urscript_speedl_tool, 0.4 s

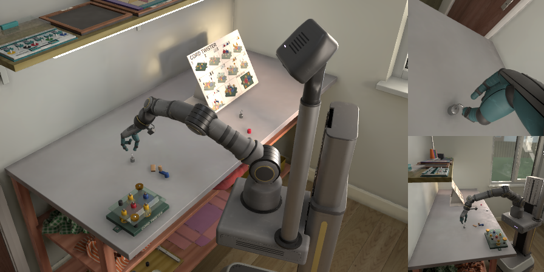R -294 1047 1434, 0 100 0, -100 0 -4, 10, tips 13 23 104, 13 55 105, 5 36 62. Base. Camera 1110, 0 57 82, 100 0 0

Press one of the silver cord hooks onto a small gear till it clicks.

speedl(in_tool([0.007, -0.004, 0.064, 0.00, 0.00, 0.05]), a=5)
rq_move(223)
set_thumb([0.000, 0.000, 0.000])
set_index([0.000, 0.000, 0.000])
set_middle([0.000, 0.000, 0.000])
set_base([0.000, 0.000, 0.000])
